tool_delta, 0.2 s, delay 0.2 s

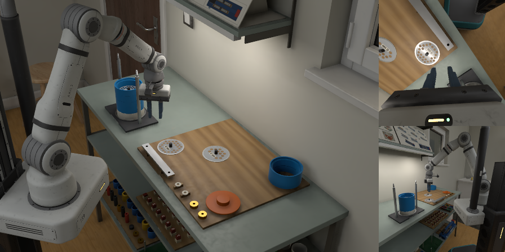R -125 957 1552, -1 100 1, -100 -1 8, 28. Base. Camera 1099, 0 54 84, 100 0 0

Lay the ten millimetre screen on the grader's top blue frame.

R525450563501500500500 B500500500
